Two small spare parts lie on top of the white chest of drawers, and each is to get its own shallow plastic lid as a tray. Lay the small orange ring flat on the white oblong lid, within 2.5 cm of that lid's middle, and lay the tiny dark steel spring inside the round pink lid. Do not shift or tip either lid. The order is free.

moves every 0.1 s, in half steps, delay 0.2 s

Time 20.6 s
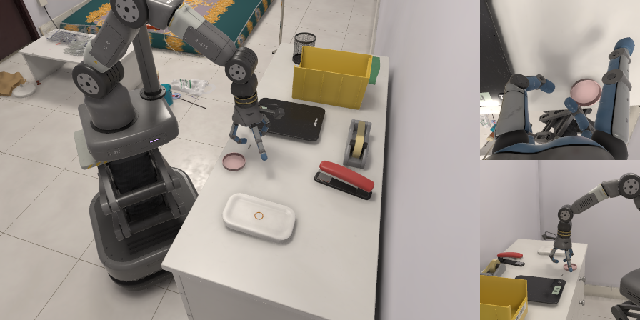C546 R505662424508600497407507463025t500481611i591500613m500519612r410500614e442573445

R498504511
hold
Rr497500497
Rr497500497
Rr497500497
hold
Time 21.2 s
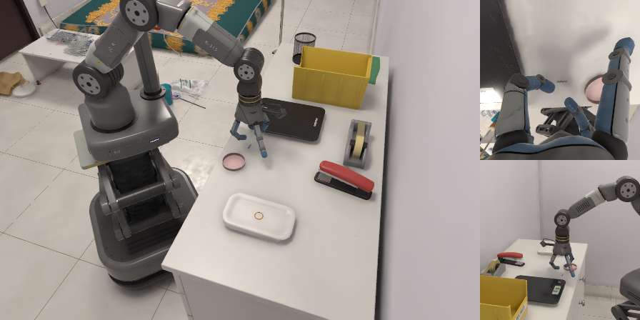C546 R504665432500600500408500460025t500481611i591500613m500519612r407500611e445576447

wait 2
R496512499500498500500
R495528497500496500500
R493536497500494498500
R493534497
R494526499500498500500
R496516501
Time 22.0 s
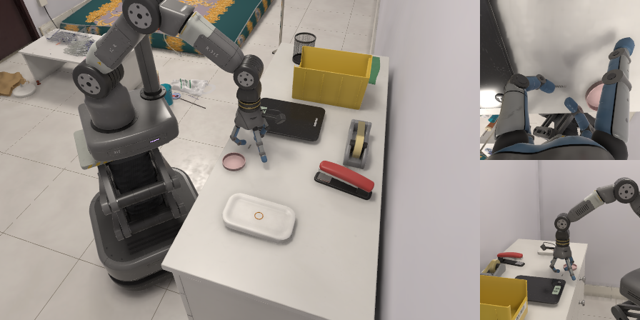C546 R504671431500600500409500458025t500481611i591500613m500519612r407500611e447578446

R498508500
R498504500
Rr498500498
Ri504500496r498500498
Ri505500496r497500498
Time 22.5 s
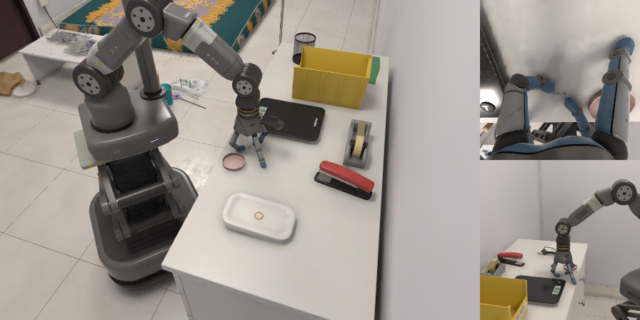C546 R503675431500600500410500457025t500481611i592500613m500519611r406500611e448579446

Ri505500495r497500497
Rt500505500m500496500r497500497
hold
Ri502500498r499500499
R498498500t500504501m500496501
Rm500496501
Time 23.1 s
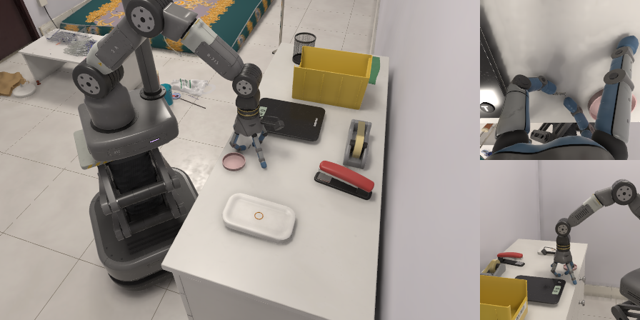C546 R503675431500600500410500457018t500485611i594500611m500516610r404500608e448579446

R498500500t500504500m500496501
Rt500505500m500495500
Rm500496500
Rt500504500m500496500
Rt500504501m500496501
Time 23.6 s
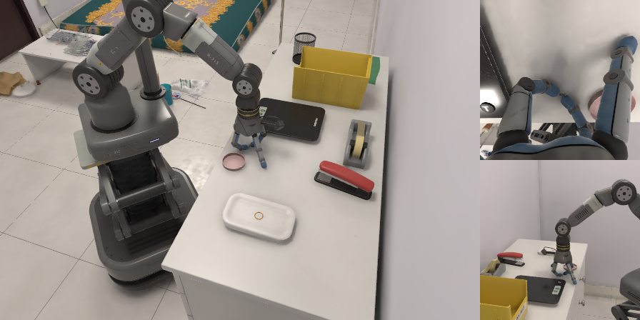C546 R503675431500600500410500457007t500491611i593500611m500511611r403500608e448579446

Rt500504501m500496501
Rt500501499m500498499r502500501
Ri501500500m500498497r504500503
Ri499500501r504500503
R498500500r502500502
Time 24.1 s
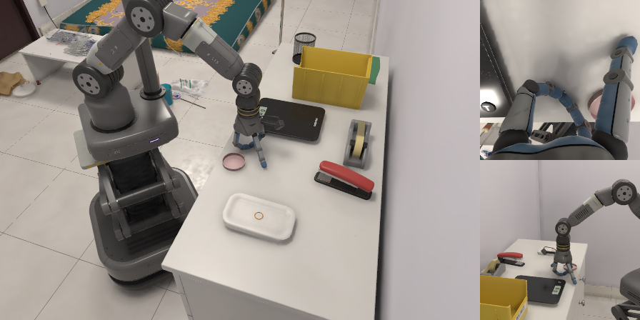C546 R503675431500600500410500457000t500495612i593500611m500507612r404500608e448579446

Ri498500502r502500502
hold
R498496500r504500503
R498490498
R495480497
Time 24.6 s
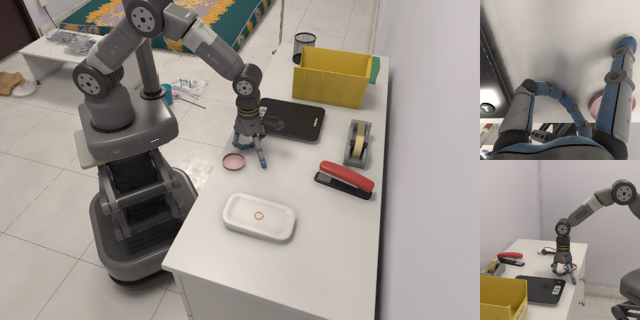C546 R503675431500600500410500457000t500494610i593500612m500508610r406500610e448579446

R488466488500500498500r503500503
R479454475499500496500
R465452451497502496500r504500503
R453458433497504496500r502500501
R456480435500502500500
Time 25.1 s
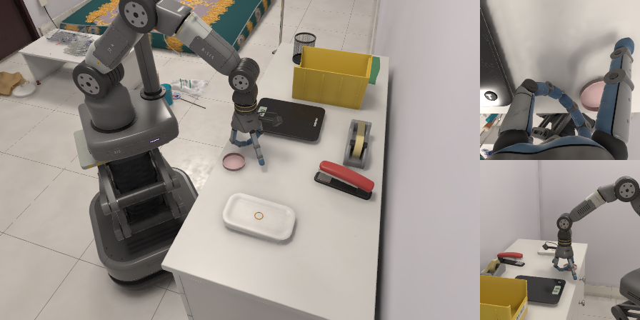C546 R501669428501600500410501457000t500494610i591500613m500507610r410500614e444576445

R464504450501502506500m500498499r501500500
R481510473
R493502493r501500501
hold
hold
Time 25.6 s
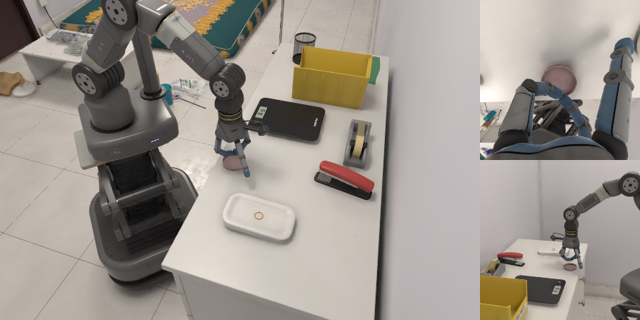C546 R492665414500600500409500459000t500494610i591500613m500507610r414500616e439573440

R498512500
R496526501
R496528501
R496522501
R498514500
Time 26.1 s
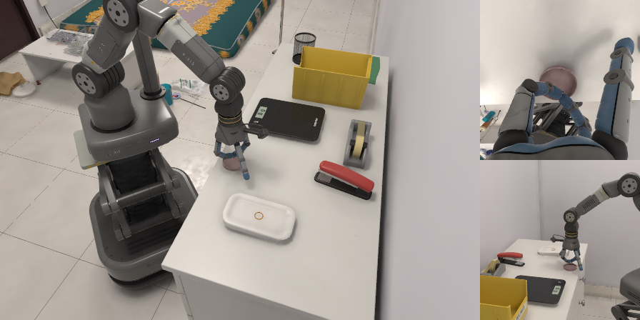C546 R491668414500600500409500459000t500494610i591500613m500507610r414500616e440574440

R498506500
R498502500m500499500
Rt500499500m500501500
Rt500497500m500503500
Rt500496500r499500500
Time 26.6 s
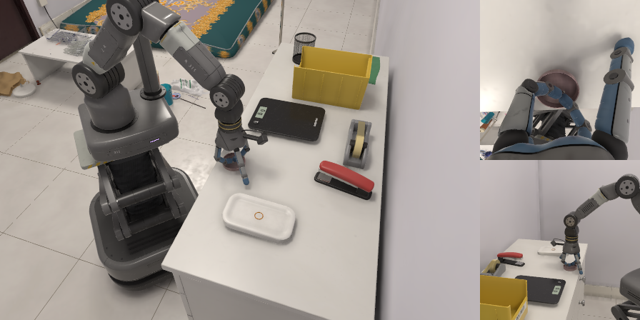C546 R491672414500600500409500459000t500494610i591500613m500507610r414500616e441575439

Ri503500498r495500496
Rt500498501i504500497m500501501r493500495
Ri504500497r493500495
Ri503500497r495500495
Rt500499500
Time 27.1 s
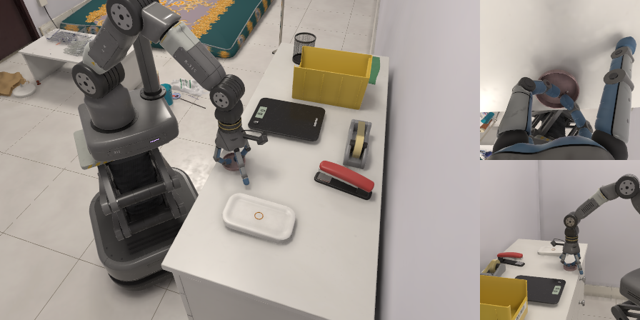C546 R491672414500600500409500459007t500490611i593500612m500510610r410500614e441575439

Ri502500498r497500497
R498494500i503500497r497500497
R492474503
R483450507500500498500t500494500m500506500
R468432516494500489500t500482500m500518500
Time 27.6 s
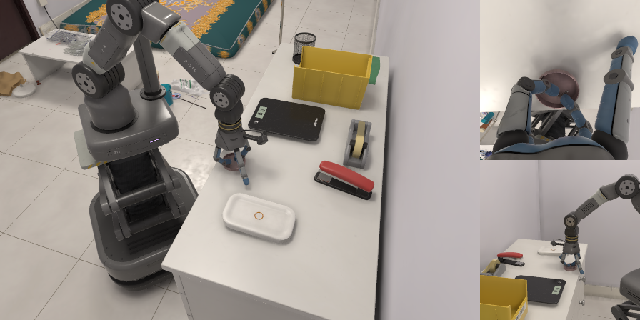C546 R491672414500600500409500459008t500489611i593500611m500510611r407500612e441575439

R453422523490500479500t500479504m500529510r495500495
R444420526487500474500t500472511m500533511
R440426527487500474500t500469510m500537509
R446438526490500477500t500463507m500533504r497500497
R455450522493500483500m500524501r497500497
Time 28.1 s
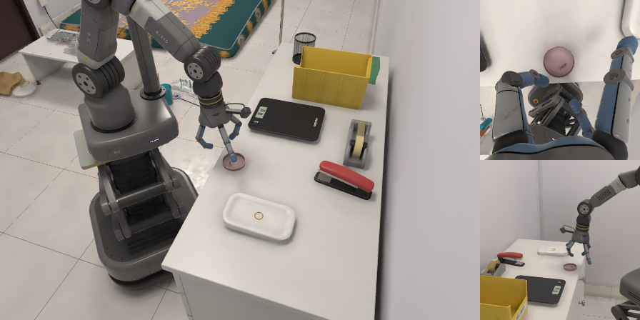C546 R482655418514599493409510459057t500466617i593500611m500536620r407500611e422562448

R474472513496500491500t500484499m500514499
R491490504
hold
Rt500499500
hold
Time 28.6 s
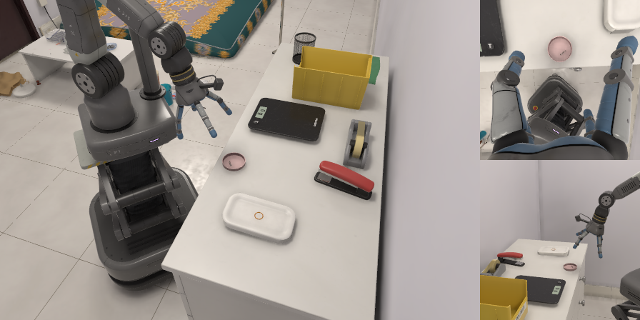C546 R474645423527595487411519458126t500429623i593500611m500571623r407500612e404558457

hold
hold
hold
hold
hold
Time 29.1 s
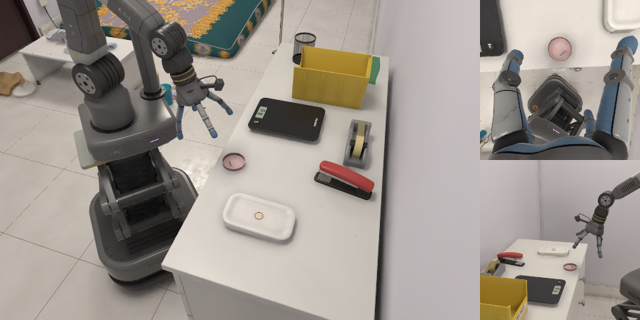C546 R474645423527596487411519458126t500427623i593500611m500572623r407500612e404558457

hold
hold
hold
hold
hold
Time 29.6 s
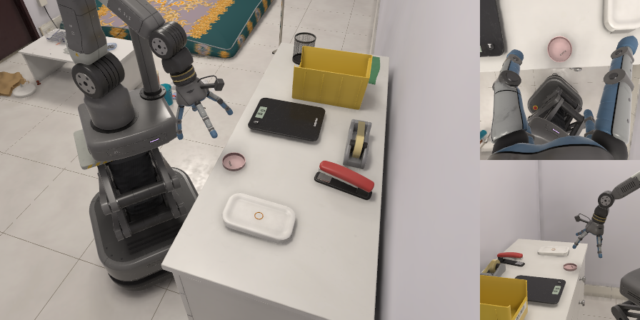C546 R474645423527596487411519458126t500427623i593500611m500572623r407500612e404558457

done
